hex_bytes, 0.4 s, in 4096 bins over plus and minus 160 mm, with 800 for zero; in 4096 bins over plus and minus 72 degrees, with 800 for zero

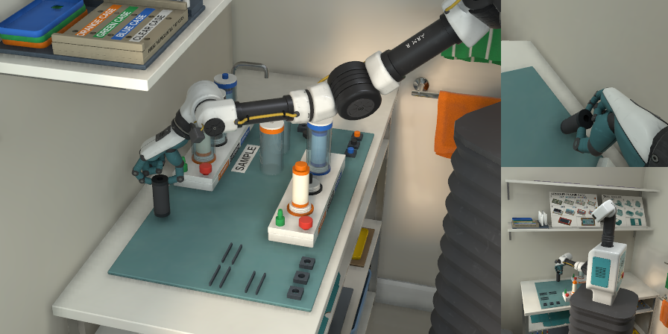R -208 974 1560, -2 100 0, -100 -2 -6, 18, tips 17 23 107, 17 68 108, 6 44 69, -10 40 61, -21 40 55. Base. Camera 1889, 0 51 86, 100 1 0

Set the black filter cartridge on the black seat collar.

A456724AB80180F7C0F768008008008008008008008017D78018057E17FC80F7E6800800800
